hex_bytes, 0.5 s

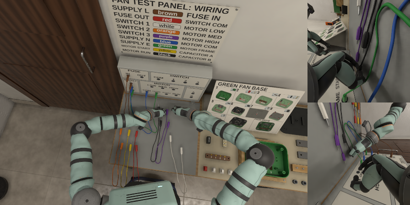R 141 1051 369, 5 76 64, -100 0 8, 10, tips 14 23 90, 14 56 91, 5 37 62. L 27 1134 388, 2 77 64, -100 0 4, 0, tips 15 -30 90, 15 -48 91, 6 -37 54. Base. Camera 1146, 0 93 36, 100 0 0

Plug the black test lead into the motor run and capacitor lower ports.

85897D8487F38097F7DF6800800800800800800800800800544B514EB800800800FFF7F982581E7FB7E381D8007F37E3800800800
